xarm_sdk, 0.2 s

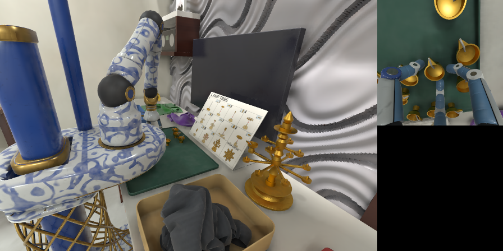R 259 306 813, 0 1 -100, 72 70 0, 43, tips 0 -43 147, 20 12 147, -20 12 147. Base. Camera -2 -592 1255, 45 80 -39, 88 -48 4
arm.set_servo_cartesian([258.6, 306.0, 813.3, 179.8, -0.4, 134.2])
arm.set_gripper_position(259)
arm.move_thumb(0.0, -43.1, 146.6)
arm.move_index(19.7, 11.5, 146.9)
arm.move_middle(-20.0, 11.5, 146.8)
base.move(0.0, 0.0, 0.0)

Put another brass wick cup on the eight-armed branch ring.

arm.set_servo_cartesian([258.7, 306.3, 813.4, 179.8, -0.4, 134.2])
arm.set_gripper_position(151)
arm.move_thumb(0.0, -34.1, 146.6)
arm.move_index(11.7, 6.5, 146.9)
arm.move_middle(-12.0, 6.5, 146.8)
